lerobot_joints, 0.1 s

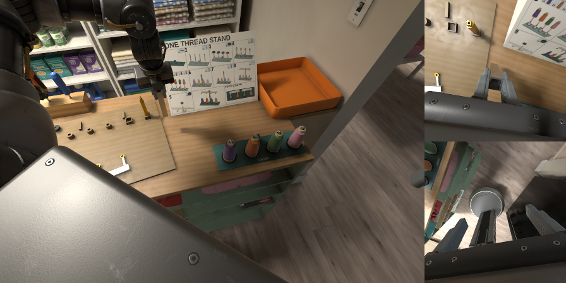R joints 143 36 -106 134 -71 41 -171, 362 -222 1270, 0 0 -100, 0 -100 0, 110. L joints 111 57 -121 108 -76 -5 6, 498 466 1051, 14 16 -98, 74 -67 -1, 20. Torso joints 838. Base. Head 29 54. Camera 114 36 1524, 51 29 -81, 49 -87 0
{"right_j1.pos": 142.6, "right_j2.pos": 35.9, "right_j3.pos": -106.4, "right_j4.pos": 134.2, "right_j5.pos": -70.5, "right_j6.pos": 40.6, "right_j7.pos": -170.7, "right_grip.pos": 100, "left_j1.pos": 111.4, "left_j2.pos": 57.5, "left_j3.pos": -121.2, "left_j4.pos": 107.7, "left_j5.pos": -75.9, "left_j6.pos": -5.3, "left_j7.pos": 6.1, "left_grip.pos": 18, "t1.pos": 837.8, "forward.pos": 0.0, "left.pos": 0.0, "turn_left.pos": 0.0, "pan.pos": 29.3, "tilt.pos": 54.2}

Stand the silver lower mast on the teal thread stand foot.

{"right_j1.pos": 142.5, "right_j2.pos": 36.0, "right_j3.pos": -106.4, "right_j4.pos": 134.3, "right_j5.pos": -70.5, "right_j6.pos": 40.6, "right_j7.pos": -170.7, "right_grip.pos": 100, "left_j1.pos": 109.5, "left_j2.pos": 48.9, "left_j3.pos": -119.7, "left_j4.pos": 108.1, "left_j5.pos": -75.4, "left_j6.pos": -4.3, "left_j7.pos": 14.1, "left_grip.pos": 0, "t1.pos": 837.7, "forward.pos": 0.1, "left.pos": 0.0, "turn_left.pos": 0.0, "pan.pos": 29.3, "tilt.pos": 54.2}
